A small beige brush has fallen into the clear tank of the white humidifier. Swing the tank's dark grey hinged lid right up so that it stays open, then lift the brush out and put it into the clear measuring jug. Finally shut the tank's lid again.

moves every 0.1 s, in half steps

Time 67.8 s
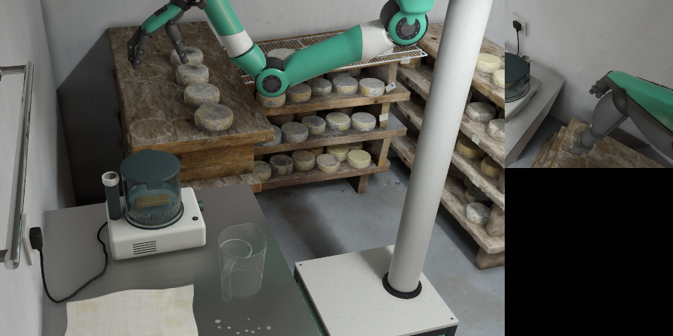C535 R439674637500600500404500474119t521486652i530630654m506630655

hold
Ri499500500m500498500
Ri497500500m500476498
Ri494500500m501446482
Ri493500499m502433454
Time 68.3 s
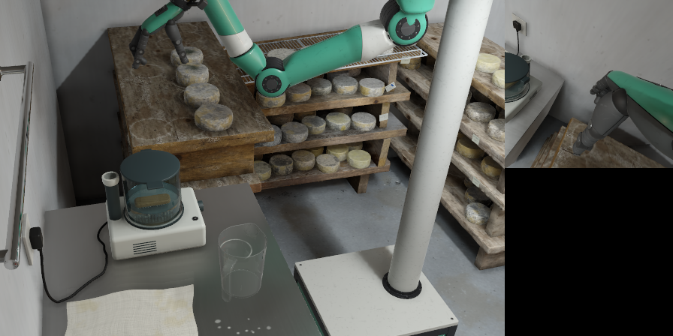C535 R439674637500600500404500474102t521486652i526629653m506590645

Rm502451448
Rm502478462
hold
Rm501498492
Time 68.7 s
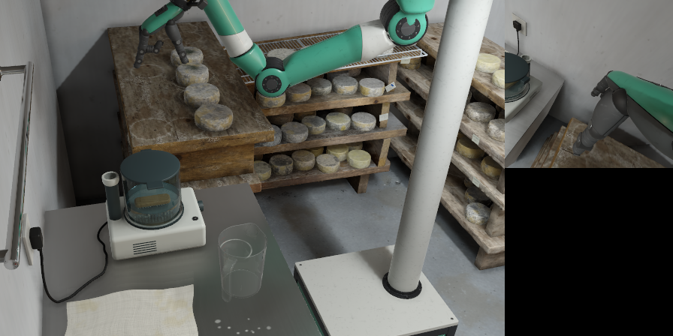C535 R439674637500600500404500474083t521486652i522625654m508554598

Ri499499500m500500494
R503502489498500507500t500506501i499494500
R506504473493500519500t500511501i500489500
R507506448495498518500t500513501i500491499
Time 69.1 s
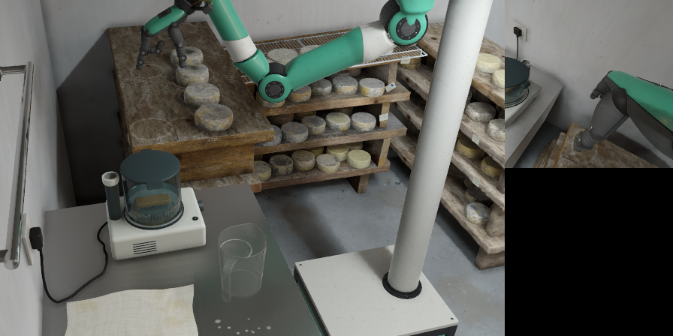C535 R439675633492600497404491474069t522494653i521615656m508555593

R507510425498500507500t500513500i500495498
R505514407501500496500t500512500i500495499
R505512400503500491500t500513500i500490500
R506512396503500491500t500513500i500487500
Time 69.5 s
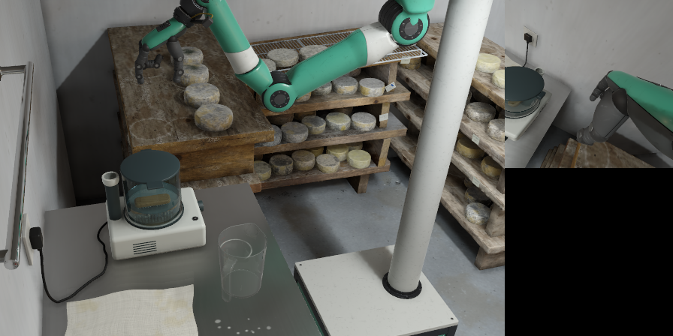C535 R440677612495600498404494473049t522510653i522605655m508555593

R505514394503502491500t500511500i500488500
R506514396502502493500t500510500i500495500
R508514395501500496500t500502500i500495500
R509514397t500502500i500496500
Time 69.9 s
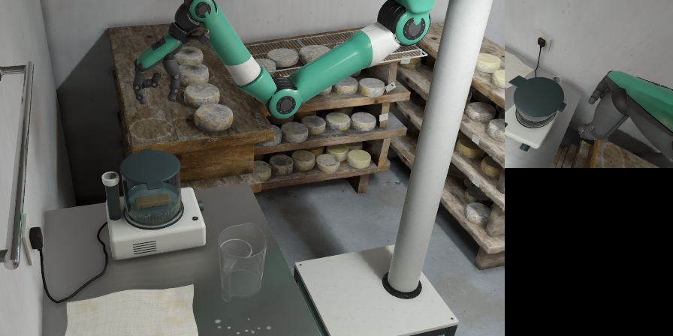C535 R442680592500600500403500474035t522520653i522597655m508555593

R507514398500500500500t500502500
R508514395t500504500
R508514395t500505499i500494499m500500499
R509514397t500501500i500499500m500500501
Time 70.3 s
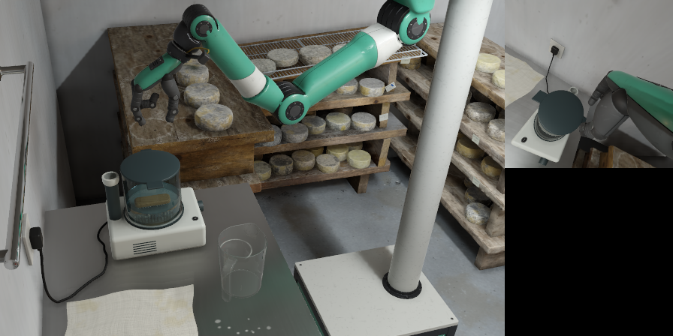C535 R444684566500600500403500474029t521523653i522591654m508554592

R507514398t500504500i500495500m500500499
R507522398t500499500i500502500m500500501
R508530402t500499500i500502500
R507536414
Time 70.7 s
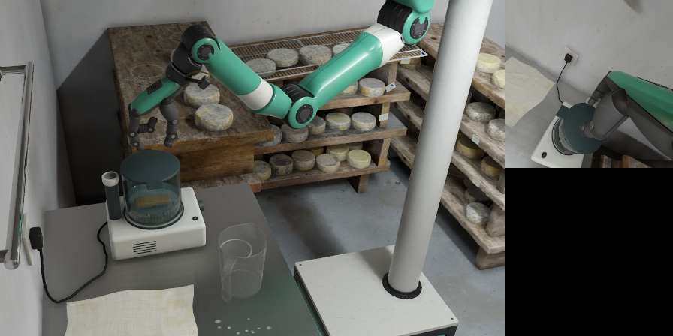C535 R445690544500600501403501474030t521523653i522592654m508554593

R505538434
R504540453
R503538468
R501526481
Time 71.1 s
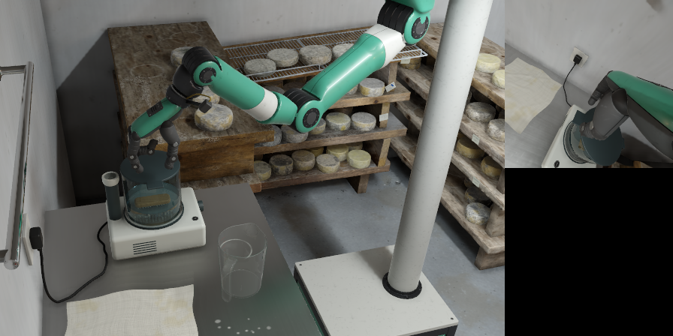C535 R446697535500600500403500474030t521523653i522593654m508554593

R500514492
hold
hold
hold
R501504502
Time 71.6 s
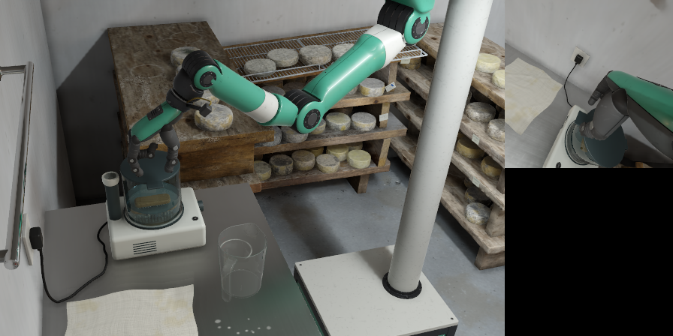C535 R446699534500600500403500474030t521523653i522593654m508554593

R500524500
R499546498
R499560498
R500558500t500503500i500498500
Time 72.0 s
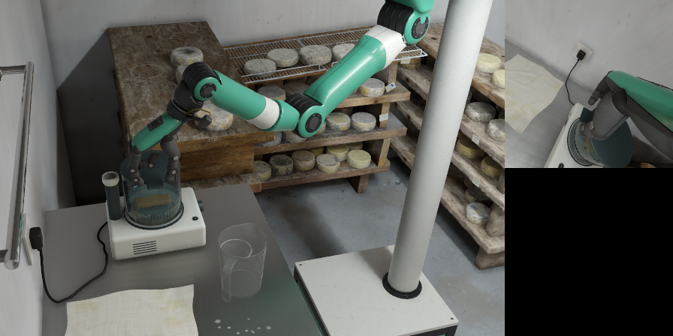C535 R446707534500600500403500474030t521523653i522593654m508554593

R500544500t500508500i501492500
R500524500t500512500i501489500
R500510500t500502500i500497500
Rt501512498i501489498m500500497
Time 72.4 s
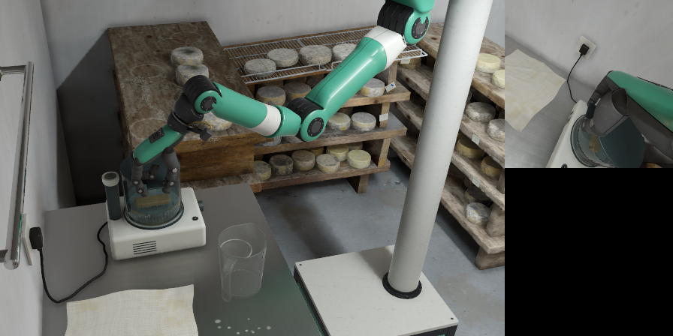C535 R446714534500600500403500474017t521532653i523585655m508554593

R502488499t500501500i500497500m500500499
R502472499t500502501m500500501
R498454501t500504499i500497499m500500501
R497444505t500499500i500502500m500500501
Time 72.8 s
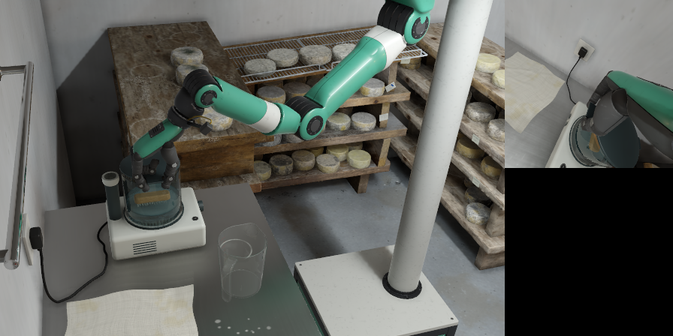C535 R446709534500600500403500474013t521534653i523581654m508554593

R495426512t500499500
R491410519t500495500i499507501
R485404532t500495501
R480408544t500495500
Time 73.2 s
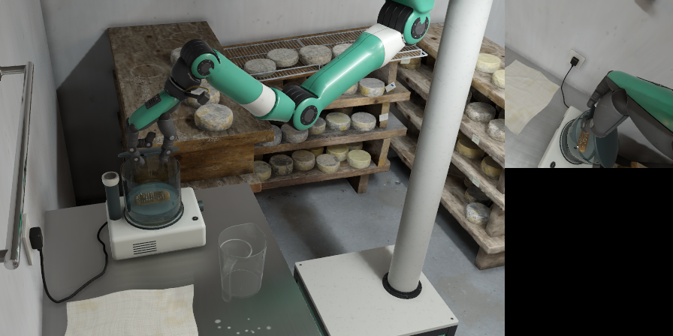C535 R444691538499600500403499474020t521530653i523586655m509554593

R475416556t500494500i499504500
R470422566t500497500i499502500
R466430575t500495500i499505500
R465438584t500496500
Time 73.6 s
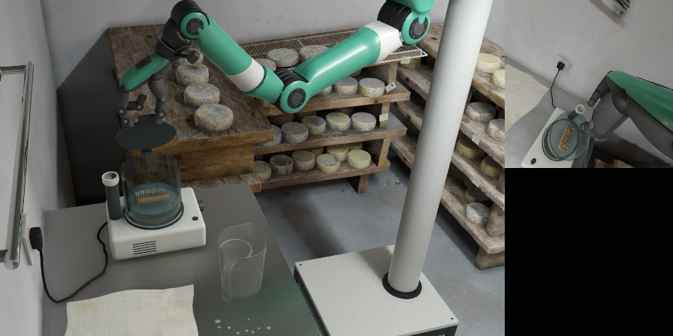C535 R438673552500600500403499474028t521523654i522589655m509554593

R467452590
R468466593t500501500
R471482590t500503500
R477494582
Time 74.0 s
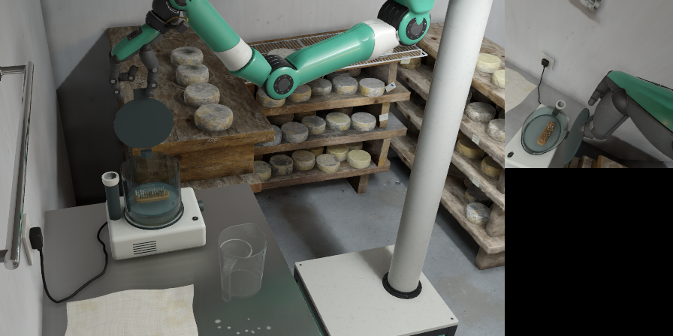C535 R432666570500600500403499474031t521521653i522592655m509554593

R484502563
R489502541
R496502520
hold
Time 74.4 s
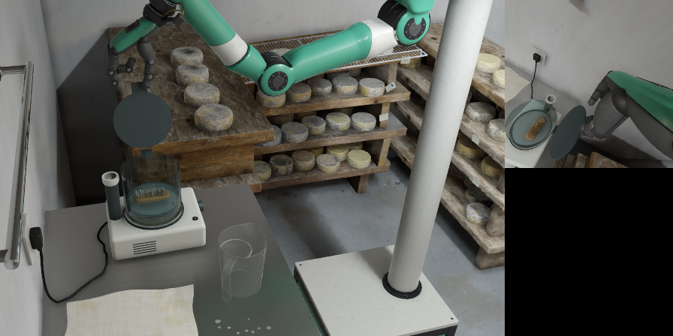C535 R428666582500600500403500474029t521524653i522592655m509554593

hold
hold
hold
R504508484498510501500t500503500i500497500
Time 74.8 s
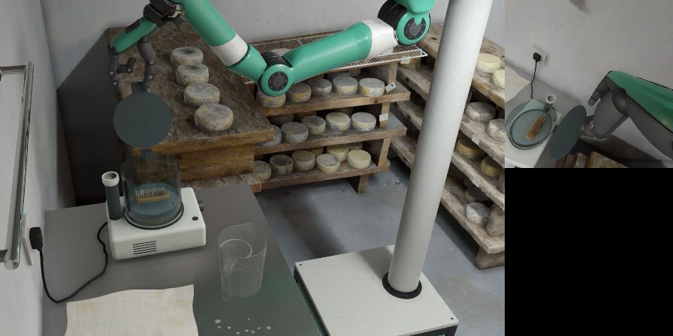C535 R428666582500600500403500474029t521524653i522592655m509554593

R506518471497520503500t501507499i501494499m500500497
R507522469495526506500t500502500i500498500m500500499
R506520473494532506500t500499500i500501500m500500501
R506522473494534506500
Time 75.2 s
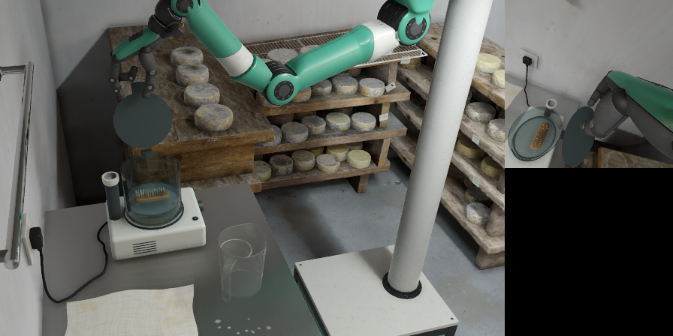C535 R430670576496600496400496493024t522527653i522589655m509554592

R506522473495534506500
R507524475495534506500
R507526475494534506500
R508528477494534506500
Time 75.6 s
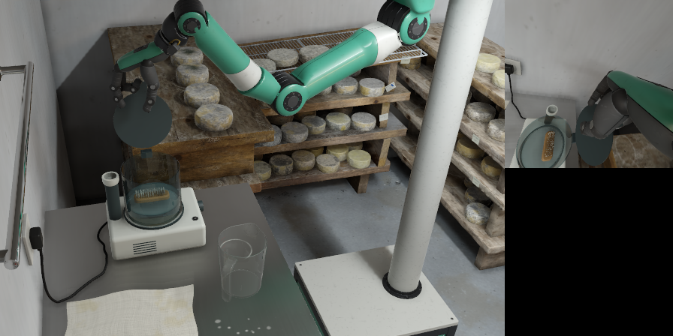C535 R431675570491599493402492520026t521525653i522591655m509554593

R506528479495534506500
R506528479495534506500
R505530482494534506500
R507530481494534506500
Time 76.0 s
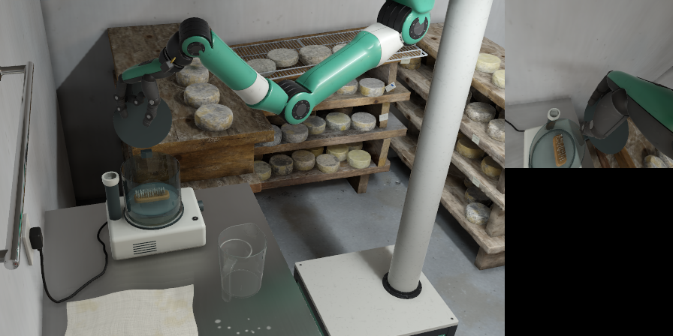C535 R432681566485599492410490542026t521525653i522591655m509554593

R505530482495534506500
R505532482495534506500
R504532484494534506500
R504532486494534506500
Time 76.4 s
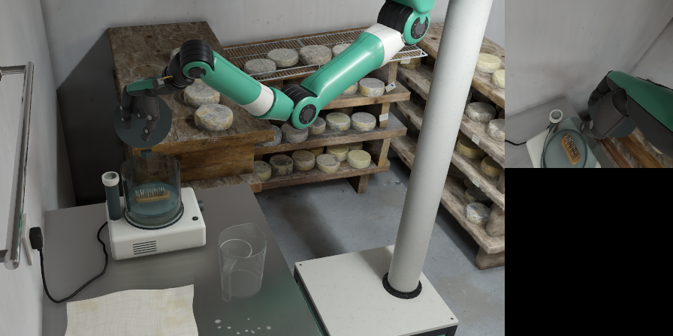C535 R433689562477597492427489567026t521525653i522591655m509554593

R504532486494534506500
R506534486494534506500
R505534488495534506500
R503532491495534504500
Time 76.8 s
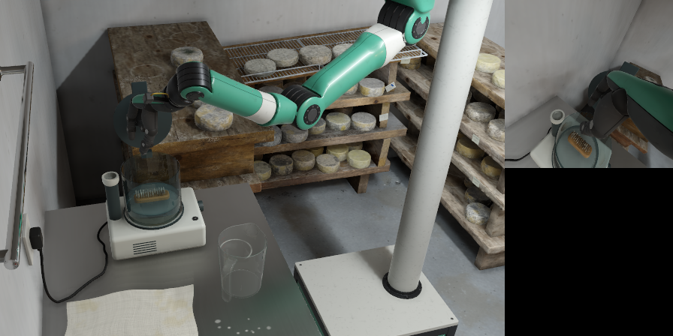C535 R433696559471596494447489584026t521525653i522591655m509554593

R503532489493532504500
R503528491494528506500
R504524493495524504500
R503518495497520503500
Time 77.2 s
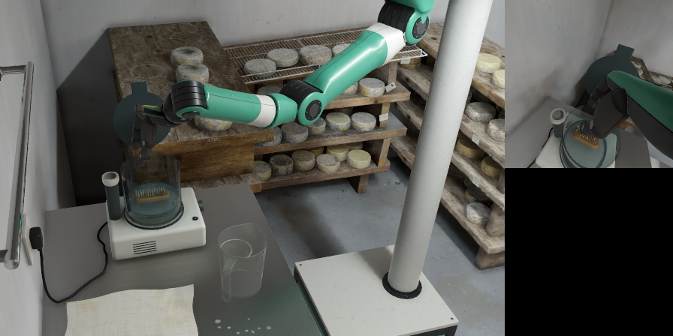C535 R434703557467594496467492594026t521525653i522591655m509554593

R501514496499514502500
R501510498498508501500
hold
hold
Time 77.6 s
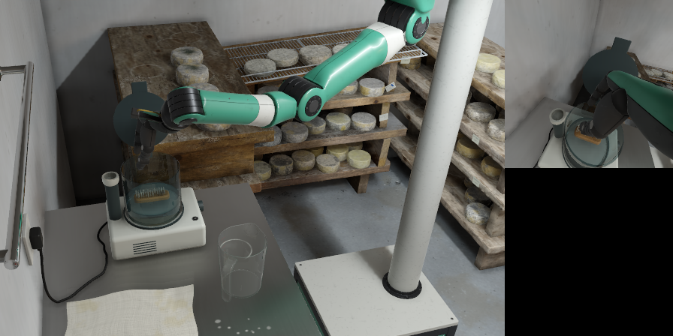C535 R434705557465594498475493596026t521525653i522591655m509554593

R500500500500500500500
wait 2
R499528496t500498500i500501500
R498558494
R498576494
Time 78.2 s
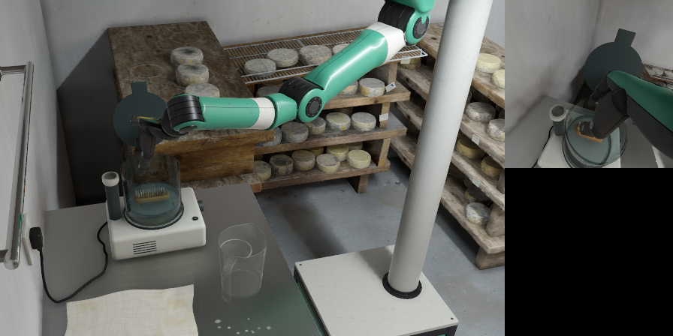C535 R434711556465594498475493596028t521524653i522591655m509554593

R499578498
R500580500
R500576500
R500564500
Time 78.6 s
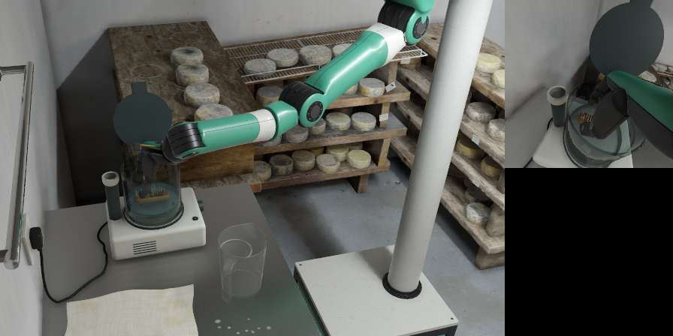C535 R434728556465594498475493597029t521524653i522592655m509554593

R500554500
R500540500
R500528500
R500514500
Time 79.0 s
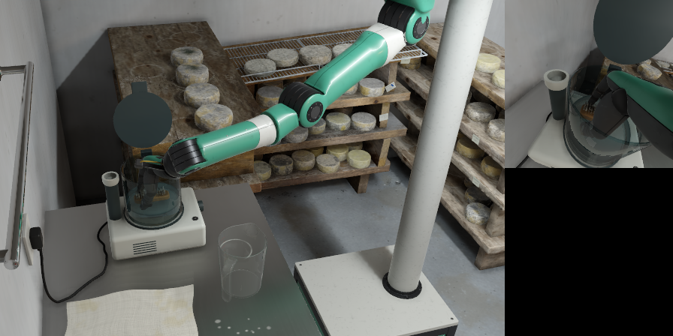C535 R433738556465594498475493596029t521524653i522592655m509554593

hold
R500500500
Rt500503500i500498500
Rt500506500i500492500
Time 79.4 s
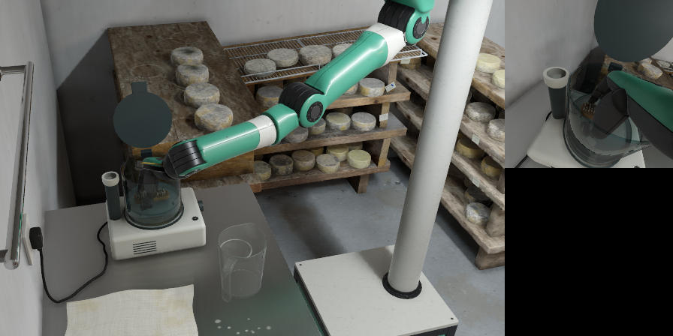C535 R434739556465594498475493596028t521524653i522591655m509554593

Ri501490500
Rt500505500i500495500
Rt500504500i500496500
Rt500502500m500500499
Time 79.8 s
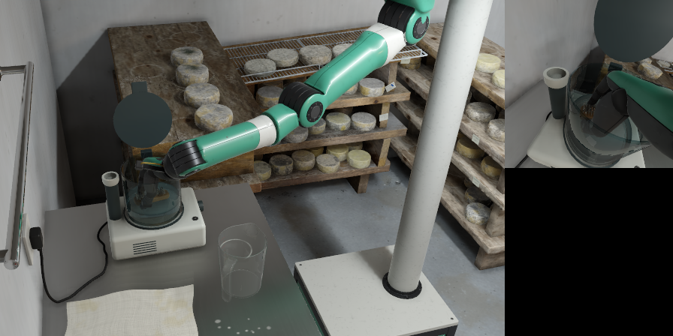C535 R434739556465594498475493596019t521529653i523585655m509554593

Rt500502499m500500497
Rt500503499i501496499
Rm500500497
Rm500500498
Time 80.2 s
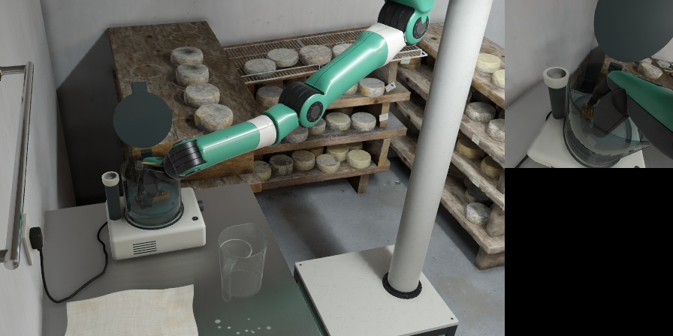C535 R434739556465594498475493596019t521529653i523583655m509554590

hold
R500496500
R500484500
R500466500
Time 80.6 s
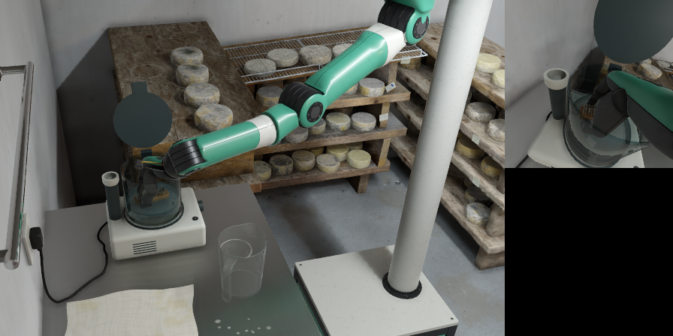C535 R433737556465594498475493596019t521529653i523583655m509554589

R500448500
R500434500
R500418500
R500404500500498500500
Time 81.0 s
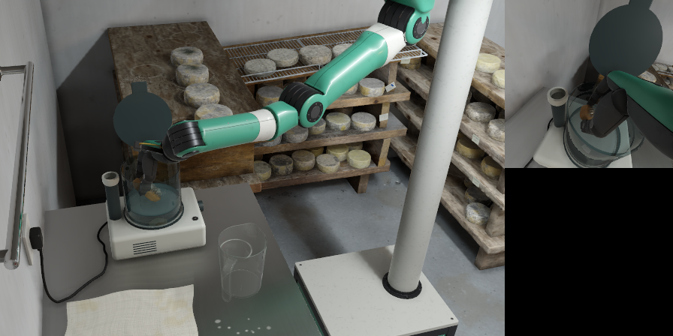C535 R434723556465594497475493596019t521529653i523583655m509554589

R501396502502490499500
R499394502501480498500
R500396500501476498500
R505398496502474499500
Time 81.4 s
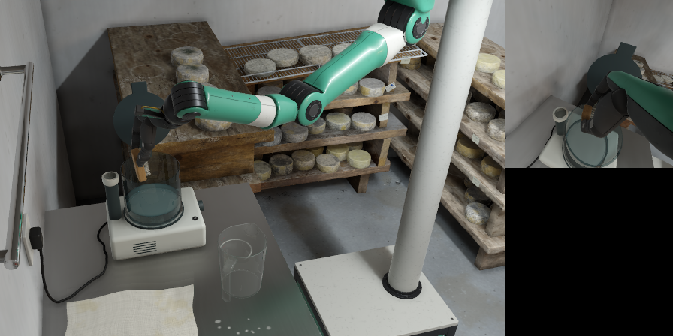C535 R434700556467594493462493592019t521529653i523583655m509554589

R524410482502474499500
R544426466502474499500
R563454447502474499500
R573482438501474498500
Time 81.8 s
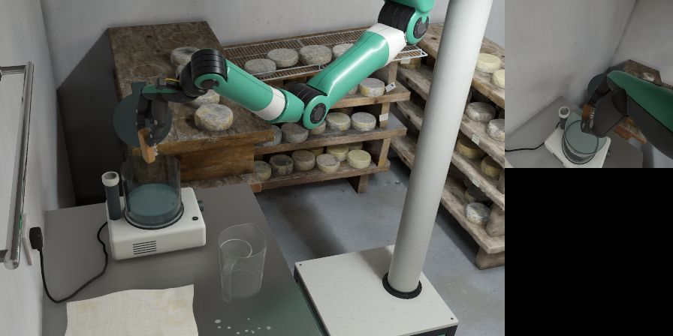C535 R443684548469594488444492583019t521529653i523583655m509554589

R578504434501474498500
R578512434501472498500
R577520437501472498500
R577524437501474498500
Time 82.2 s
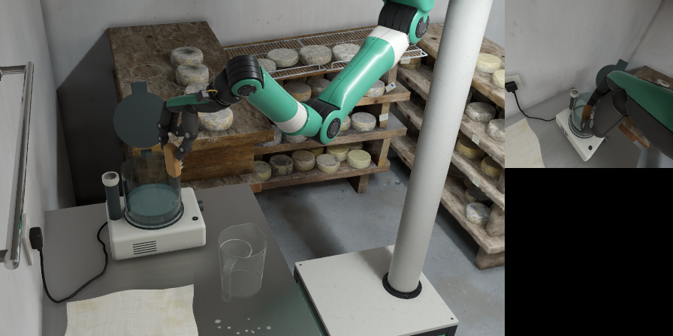C535 R460686534473595483428492569019t521529653i523583655m509554589

R577530437501474498500
R575534438501474498500
R572534441501474498500
R568532442501474498500
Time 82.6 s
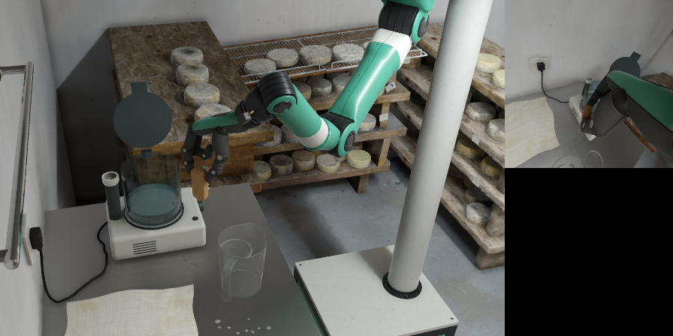C535 R477693520478595479416492553019t521529653i523583655m509554589

R563532447499478498500
R559532453499480498500
R550534458501480498500
R543534462501482498500
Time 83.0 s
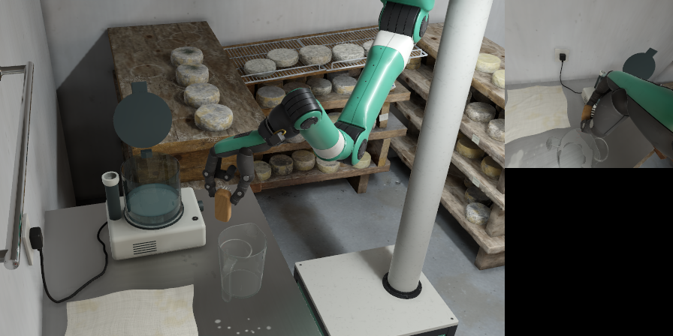C535 R490700509482596477408493539019t521529653i523583655m509554589

R535532471499486498500
R528526477500488500500
R522526483500490500500
R517522487499492498500
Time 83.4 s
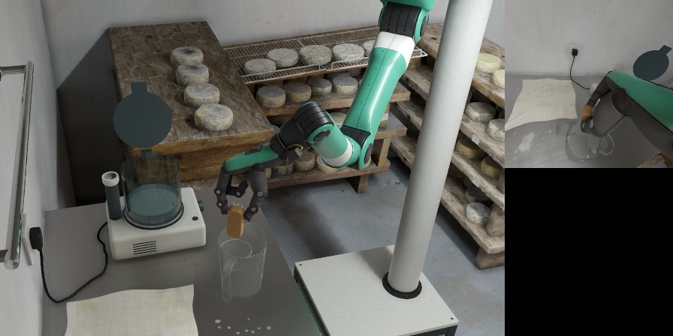C535 R497707503485596476405493530019t521529653i523583655m509554589

R512514490499494498500
R505508496
R502502499
hold
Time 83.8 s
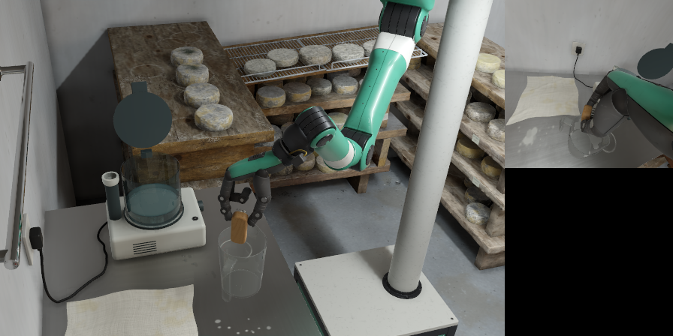C535 R498709502486596476404493527019t521529653i523583655m509554589

hold
hold
hold
R500504500
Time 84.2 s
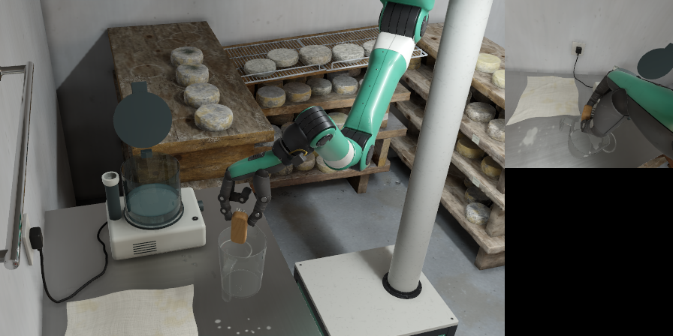C535 R498709502487596475404494527019t521529653i523583655m509554589

R500528500
R500554500
R502568506
R504572513
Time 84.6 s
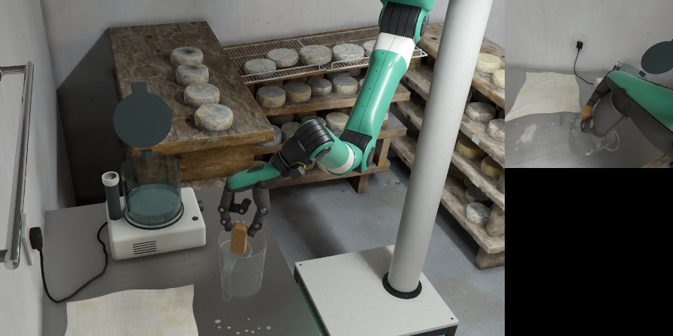C535 R499719503487596476404494527019t521529653i523583655m509554589

R504570520
R505566524
R505560517
R503552510
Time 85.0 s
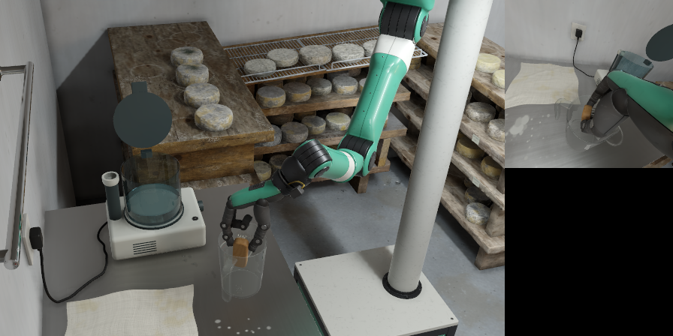C535 R500734507487596475404494527019t521529653i523583655m509554589

R501540504
R501528502m500500499
R500514500t500501500i500499500
Rt500499500i500501500m500500501
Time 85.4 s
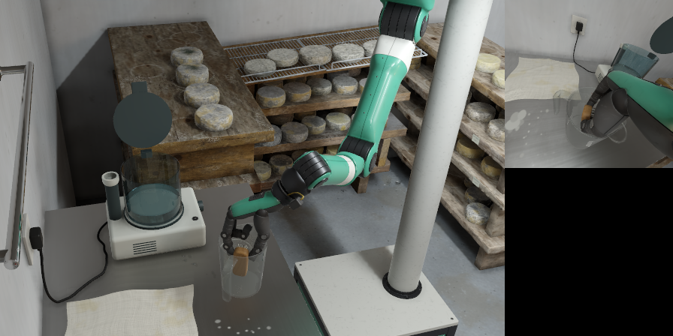C535 R500741507487596475404494528019t521529653i523583655m509554588

Rt500498500i500502500m500500501
hold
hold
hold
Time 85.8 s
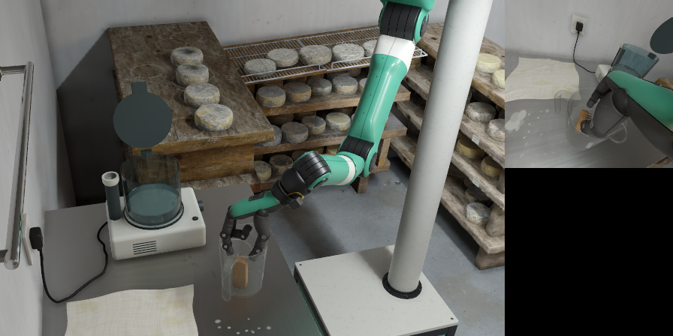C535 R500741507487596475404494528021t521528653i523585655m509554589

hold
hold
R500468500
R499434502500498500500t500503500i499498500m500500504
